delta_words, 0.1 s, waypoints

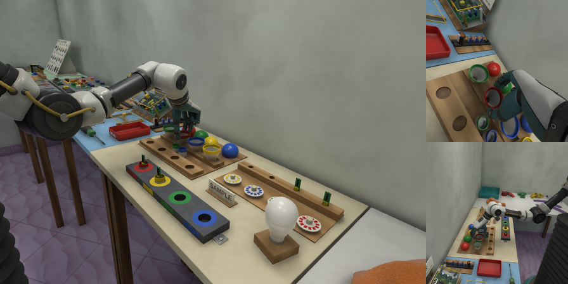R -90 315 821, -1 100 0, 33 0 94, 55, tips 15 12 124, 24 82 126, 6 81 126, -10 40 66, -22 39 59. Base. Camera 372, 2 39 92, 100 -4 0

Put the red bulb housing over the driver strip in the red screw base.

R right 0 tipaway 0 close 20t500504500i500495500m500495500l500500500 B500500500
